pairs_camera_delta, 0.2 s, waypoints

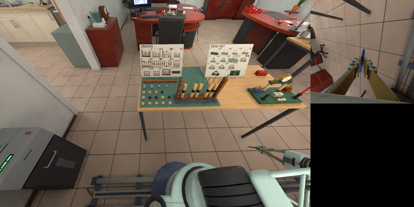R 904 392 892, -21 2 98, -10 99 -4, 9. Base. Camera 1447, 0 -62 -79

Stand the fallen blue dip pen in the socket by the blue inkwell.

position x=+6 y=-45 z=-35 rotation rx=+6.0 ry=+0.1 rz=-8.3 grip=-9 | base forward=+0 left=+0 turn_left=+0.0
